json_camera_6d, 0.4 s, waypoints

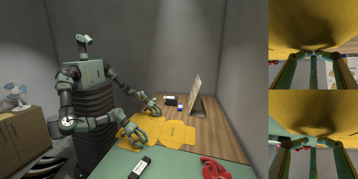R 58 326 773, 71 70 -11, 62 -54 57, 27, tips 0 -23 147, 18 10 146, -18 10 146. L 231 223 1125, 70 71 -12, 14 3 99, 6, tips 0 12 145, 7 -6 145, -10 -4 145. Base. Camera 561, -7 -96 -28
{"right": {"position": [0.058, 0.326, 0.773], "rotation": [-0.338, 0.474, 0.813, 0.620, -0.537, 0.571], "gripper": 0.027, "thumb": [0.000, -0.023, 0.147], "index": [0.018, 0.010, 0.146], "middle": [-0.018, 0.010, 0.146]}, "left": {"position": [0.231, 0.223, 1.125], "rotation": [-0.705, 0.705, 0.075, 0.138, 0.033, 0.990], "gripper": 0.006, "thumb": [0.000, 0.012, 0.145], "index": [0.007, -0.006, 0.145], "middle": [-0.010, -0.004, 0.145]}, "base": [0.000, 0.000, 0.000]}

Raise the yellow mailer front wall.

{"right": {"position": [0.014, 0.283, 0.838], "rotation": [-0.585, 0.566, 0.582, 0.477, -0.340, 0.810], "gripper": 0.031, "thumb": [0.000, -0.023, 0.147], "index": [0.021, 0.012, 0.146], "middle": [-0.021, 0.012, 0.147]}, "left": {"position": [0.230, 0.202, 1.119], "rotation": [-0.745, 0.537, 0.396, 0.369, -0.163, 0.915], "gripper": 0.036, "thumb": [0.000, 0.025, 0.146], "index": [0.023, -0.015, 0.147], "middle": [-0.021, -0.011, 0.146]}, "base": [0.000, 0.000, 0.000]}
